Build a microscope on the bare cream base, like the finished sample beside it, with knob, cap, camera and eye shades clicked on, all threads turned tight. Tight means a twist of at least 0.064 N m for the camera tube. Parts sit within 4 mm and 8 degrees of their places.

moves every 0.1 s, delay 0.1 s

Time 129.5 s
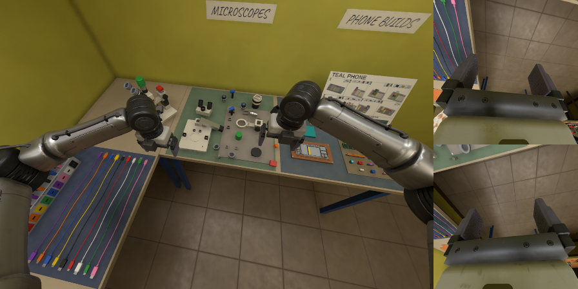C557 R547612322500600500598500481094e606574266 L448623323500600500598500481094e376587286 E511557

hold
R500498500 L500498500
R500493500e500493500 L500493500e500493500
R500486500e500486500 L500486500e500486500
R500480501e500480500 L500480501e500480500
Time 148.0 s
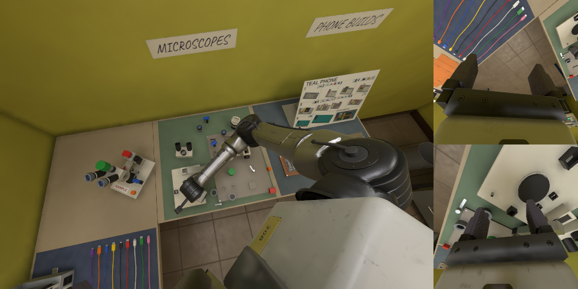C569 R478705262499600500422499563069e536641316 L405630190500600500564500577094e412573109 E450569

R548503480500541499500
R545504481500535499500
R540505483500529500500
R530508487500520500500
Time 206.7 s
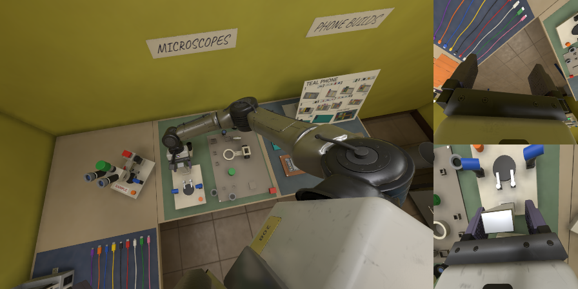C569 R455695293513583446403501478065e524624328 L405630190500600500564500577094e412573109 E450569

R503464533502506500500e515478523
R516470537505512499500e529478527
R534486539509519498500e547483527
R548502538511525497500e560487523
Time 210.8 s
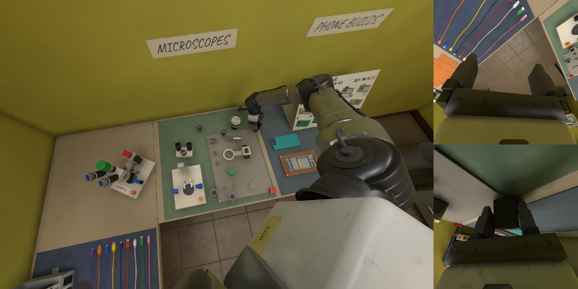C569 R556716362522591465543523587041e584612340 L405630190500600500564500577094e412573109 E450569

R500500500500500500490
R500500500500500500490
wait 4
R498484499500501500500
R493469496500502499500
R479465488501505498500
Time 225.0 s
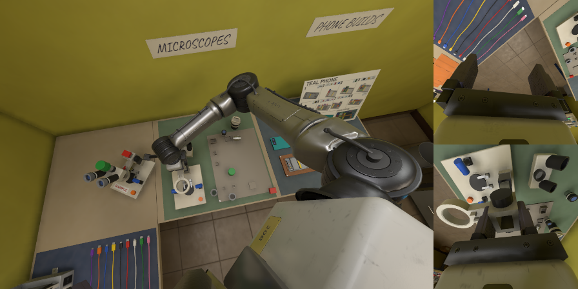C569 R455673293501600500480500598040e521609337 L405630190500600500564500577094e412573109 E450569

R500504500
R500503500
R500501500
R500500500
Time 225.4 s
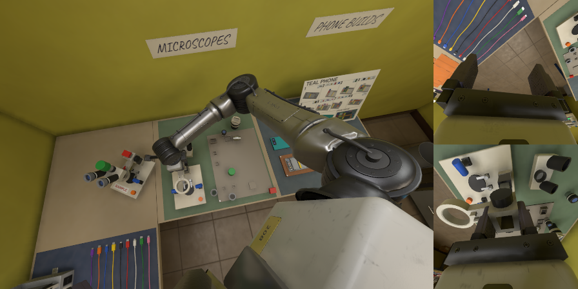C569 R455675293501600501480500598040e520609337 L405630190500600500564500577094e412573109 E450569

hold
hold
R500509500
R500519500
R500525500500500500500
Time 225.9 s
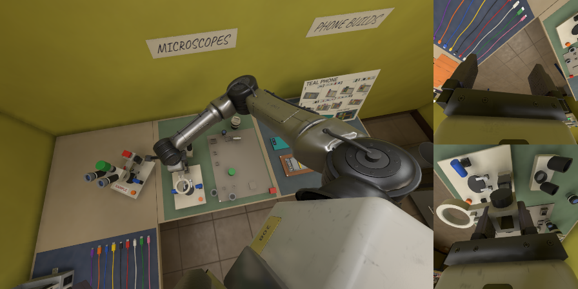C569 R455679293501600501480500598040e521611336 L405630190500600500564500577094e412573109 E450569

R499524500
R500521500
R500517500
R500512500
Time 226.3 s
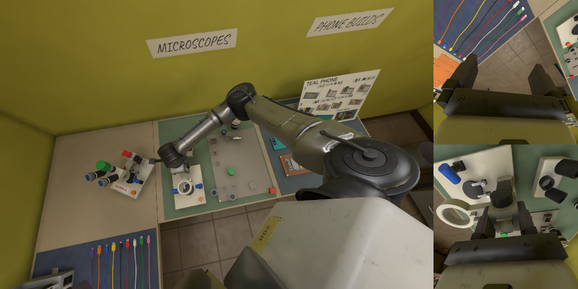C569 R455688293501600501480499598040e521616333 L405630190500600500564500577094e412573109 E450569

R500509500
R500506500
R499504500
R499502500
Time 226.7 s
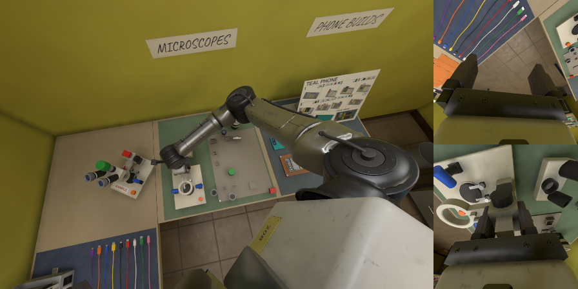C569 R455692293500600501480499598041e521618332 L405630190500600500564500577094e412573109 E450569

hold
hold
R500502500501500500540
R500502500501500500540
R500502500500500500540
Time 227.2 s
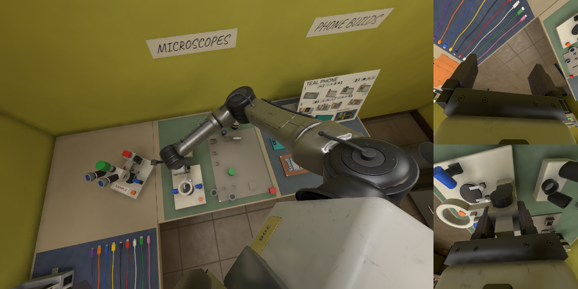C569 R455692293500600501480499598040e521618332 L405630190500600500564500577094e412573109 E450569

R500502500500500500540
R500502500500500500540
R500502500500500500540
R500502500500500500540
R500502500501500500540
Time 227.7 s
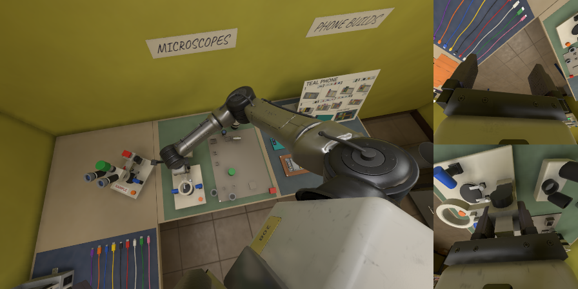C569 R454692293500600500480500598042e521618332 L405630190500600500564500577094e412573109 E450569

R501501500501500500535
hold
hold
hold
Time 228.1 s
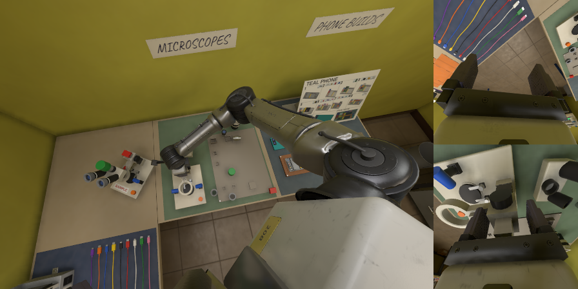C569 R455692293500600501480499598078e521618332 L405630190500600500564500577094e412573109 E450569

hold
hold
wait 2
R499483500e499490506
R501466502500499500500e501481512
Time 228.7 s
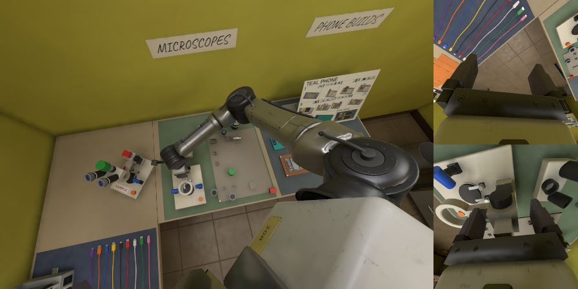C569 R455690293500600501480499598082e521617332 L405630190500600500564500577094e412573110 E450569

R511462514500497500500e513477520
R525470526499495500500
R537485537499493499500
R542498544500492499500
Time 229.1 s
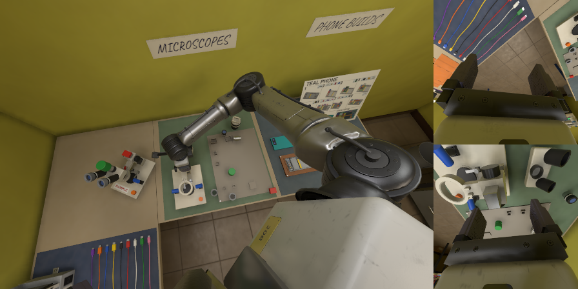C569 R464677303500600501473499596082e531608342 L405630190500600500564500577094e412573109 E450569

R544507546500491500500
R545509545500490500500e549483516
R545509546500490500500
R543508546500490500500
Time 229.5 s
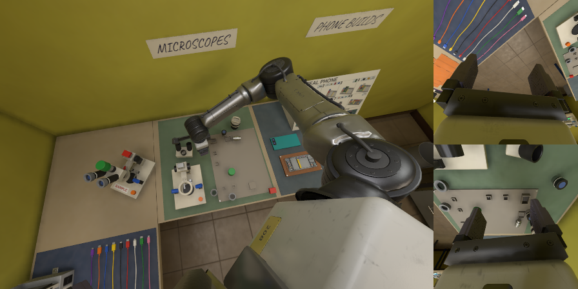C569 R483680322500600501460499591082e552601349 L405630190500600500564500577094e412573109 E450569

R544508546500490500500
R544508546500490500500
R544508546500490499500
R544508546500491499500
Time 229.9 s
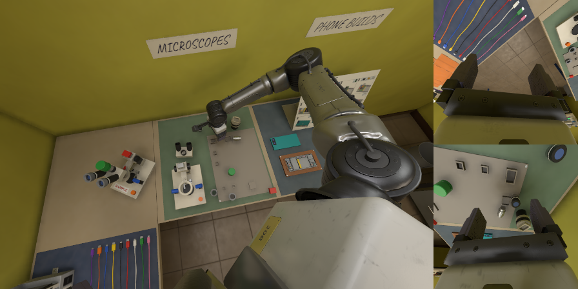C569 R501684342500600500446500584082e571595350 L405630190500600500564500577094e412573109 E450569

R544509546500491500500
R543511545500491500500e525487498
R538515540500493500500
R530519533500494500500
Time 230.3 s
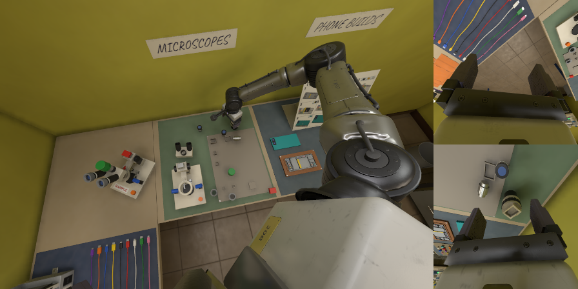C569 R519689361500600500437500577082e581591349 L405630190500600500564500577094e412573109 E450569

R520523520500496500500
R510523509
R503515503500499500500
hold
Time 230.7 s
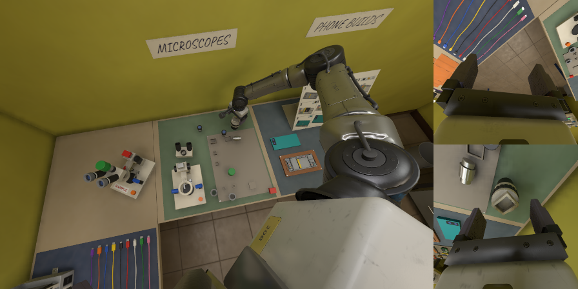C569 R525697366500600500434500575082e581594348 L405630190500600500564500577094e412573109 E450569

R499500500
hold
hold
hold
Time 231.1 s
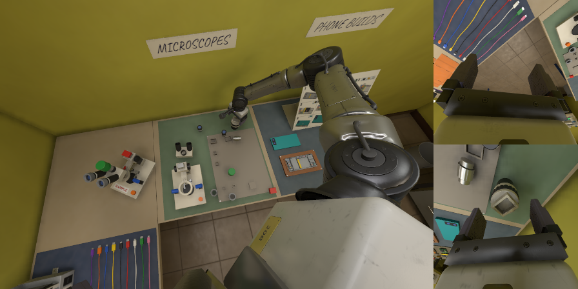C569 R525697366500600500433500575082e581594348 L405630190500600500564500577094e412573109 E450569

R501505500
R502511499501499500500
R501519498
R501524499
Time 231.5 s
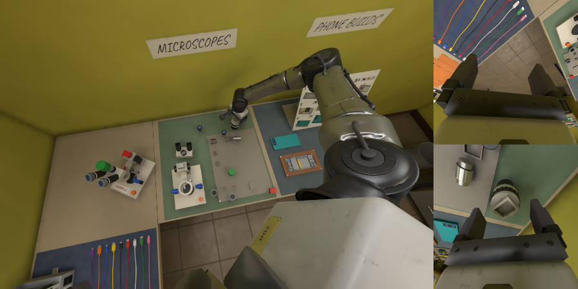C569 R525702366500600501433500574082e579597348 L405630190500600500564500577094e412573109 E450569

R500522500
R500517500
R500509500
R500503500
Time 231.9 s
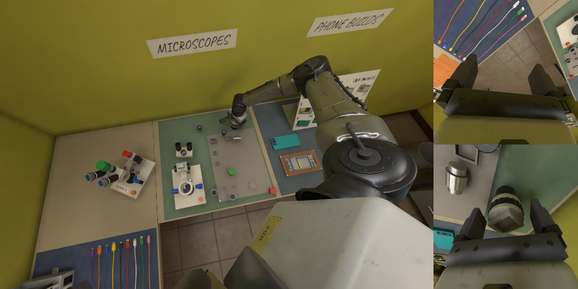C569 R525709366500600500433500574082e576602347 L405630190500600500564500577094e412573109 E450569

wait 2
R500500500500501500460
R500500500500500500460
R500500500500500500460
hold
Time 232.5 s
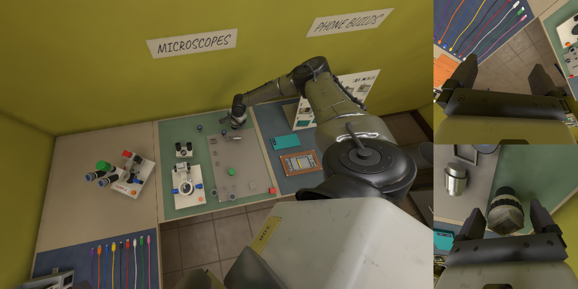C569 R525709366500600501433500574082e576602347 L405630190500600500564500577094e412573109 E450569

R500500500500500500460
R501500500500500500460
R501500500500500500460
R500500500500500500490
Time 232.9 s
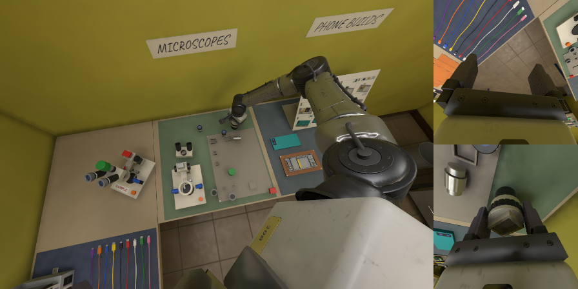C569 R525709366500600501433500574058e576602347 L405630190500600500564500577094e412573109 E450569

R500500500500500500490
R500500500500500500490
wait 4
R500481500500499500500
R498463498
R489456486500497500500
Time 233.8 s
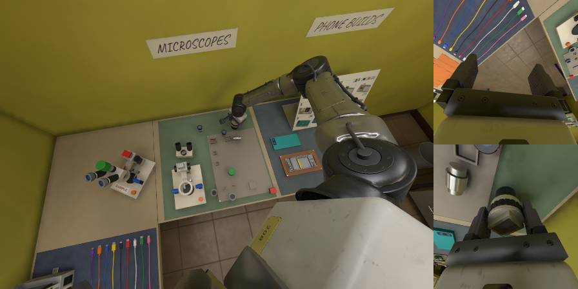C569 R525705366500600501433500574058e579597348 L405630190500600500564500577094e412573110 E450569

R477461468500495500500e506482504
R468471454500493500500e494491504
R465480450500493500500e485499504
R465485449500493500500
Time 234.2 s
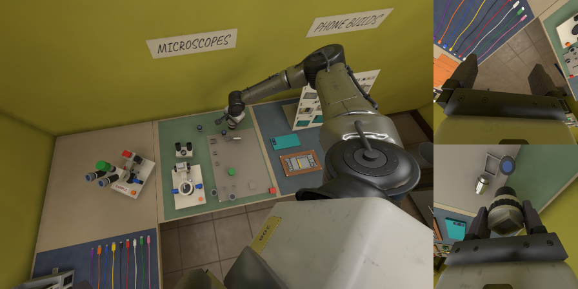C569 R515690351501600501427500568058e578593349 L405630190500600500564500577094e412573110 E450569

R465486448500492500500
R465486448500491500500
R465486448500491500500
R465486448500492501500e460511499
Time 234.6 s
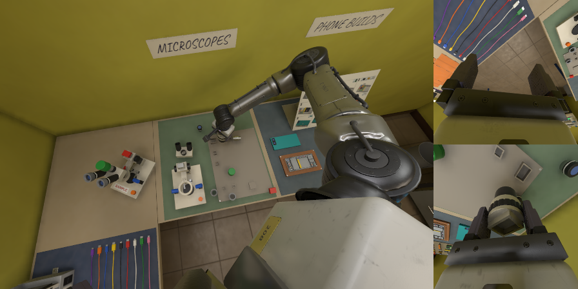C569 R501685329501600502419500559058e566598350 L405630190500600500564500577094e412573110 E450569

R465486448500492500500e456510498
R465486448500491500500e452512494
R465486448500491500500e450512491
R465486448501492500500
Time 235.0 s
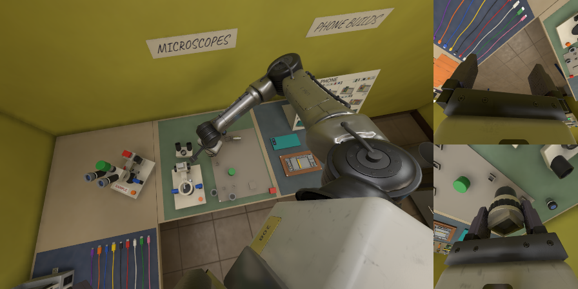C569 R486679307500600502413499549058e546603348 L405630190500600500564500577094e412573109 E450569

R465486449501492500500
R465486448500492500500
R465487449500493500500
R467493451500494501500
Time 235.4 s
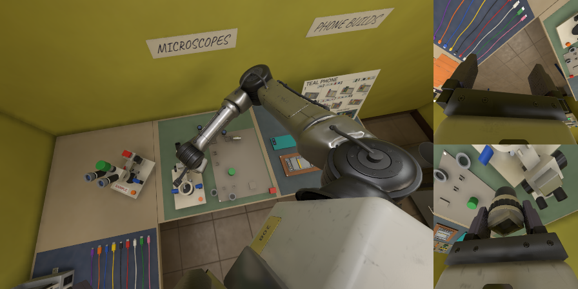C569 R471673285500600503408499538058e523608339 L405630190500600500564500577094e412573109 E450569

R471500456500495501500e457509472
R481511470500496500500e471509477
R490518485500497500500e486510485
R497514496
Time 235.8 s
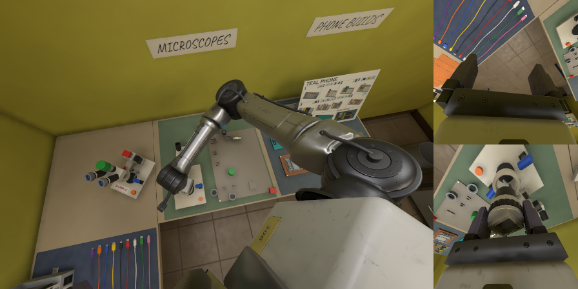C569 R460676269500600504405499531058e510612329 L405630190500600500564500577094e412573110 E450569

R499505500
hold
R500499500
hold
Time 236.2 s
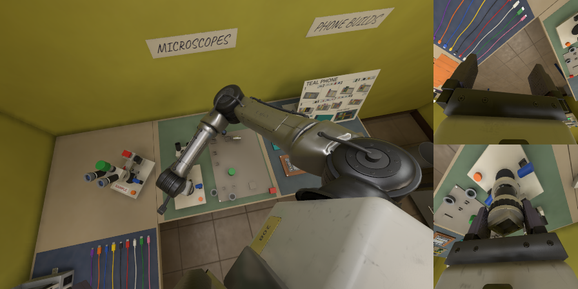C569 R460678268499600503405498531058e510613329 L405630190500600500564500577094e412573109 E450569

R500501500
R500503501500501500500
R500504501
R500503501
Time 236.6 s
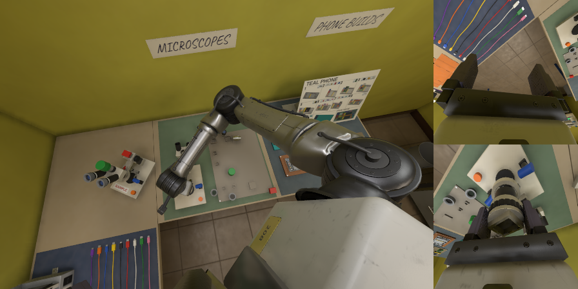C569 R460679268499600503405498532058e510613328 L405630190500600500564500577094e412573109 E450569

R500503500
R500503500
hold
hold
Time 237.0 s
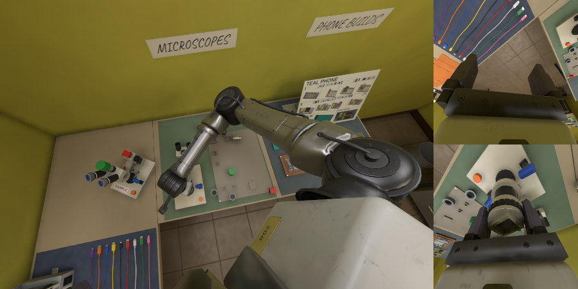C569 R460681268499600503405498532058e511614328 L405630190500600500564500577094e412573109 E450569

hold
R499503500
R499508500
R500511500
